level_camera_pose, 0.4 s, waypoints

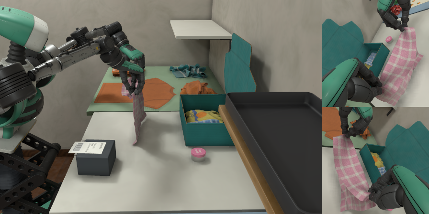R -106 392 1062, 9 100 0, 76 -6 65, 0, tips 15 40 124, 22 51 126, 5 50 125, -12 47 122, -28 49 109. L -115 393 1256, 9 100 1, -81 7 59, 0, tips 14 -38 125, 21 -49 125, 5 -50 127, -12 -47 121, -28 -49 109. Base. Camera 1418, 0 40 92, 100 0 0
R473598516509600500576494565000t500500500i500500500m500500500r500500500l500500500 L471598564509600501419507559000t500500500i500500500m500500500r500500500l500500500 B500500500

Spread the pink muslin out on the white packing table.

R462591515512599501575490565000t506538478i496476488m500488494r500501500l500501500 L460592564509600501419507559000t506458477i498521489m500515492r500499500
